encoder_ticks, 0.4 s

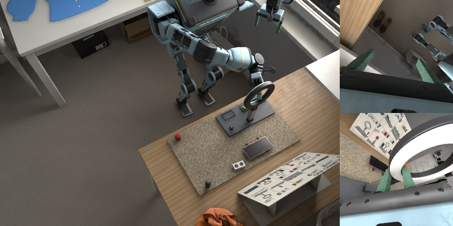R joints 133 -6 -122 81 -142 96 53, 665 -24 955, 87 -44 -21, 2 -41 91, 28. L joints 141 59 -78 132 -62 104 -162, 343 239 1041, 0 0 -100, -86 -50 0, 110. Torso joints 355. Base. Camera 1229 -757 2267, -47 20 -86, 47 88 -5
3563,1982,662,2967,427,3141,2648,28,3657,2719,1160,3554,1347,3229,207,110,355,0,0,2048

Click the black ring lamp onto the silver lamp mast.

3554,1980,660,2959,425,3137,2653,0,3656,2718,1160,3552,1346,3230,205,110,354,0,0,2048
